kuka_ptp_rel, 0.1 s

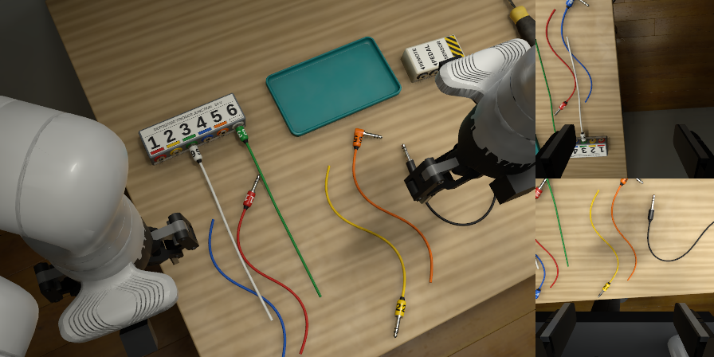R joints 4 22 -37 81 13 81 139, 445 -116 262, 0 0 -100, 0 -100 0, 85. L joints -31 30 -69 82 28 86 143, 481 253 265, 0 0 -100, 0 100 0, 85. Camera 336 185 885, 28 -16 -95, -38 -93 4

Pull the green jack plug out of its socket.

R: PTP_REL {A1 0.22, A2 0.37, A3 0.07, A4 -0.30, A5 0.18, A6 -0.01, A7 -0.11}
L: PTP_REL {A1 0.47, A2 0.46, A3 0.48, A4 -0.35, A5 -0.16, A6 -0.19, A7 -0.90}
